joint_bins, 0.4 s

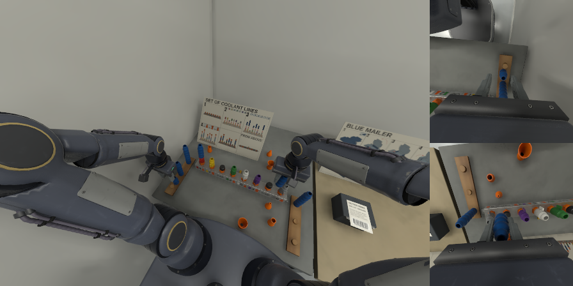R joints -19 23 4 110 -24 58 37, 396 -108 200, 0 0 -100, 0 100 0, 29. L joints 1 -6 -29 134 -29 44 -10, 242 355 152, 0 0 -100, -1 100 0, 42. Torso joints 581. Base. Camera 43 32 742, 60 26 -75, 40 -92 0

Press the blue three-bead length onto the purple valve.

109 159 133 91 130 140 147 1 128 128 128 128 128 128 128 98 128 128 128 128
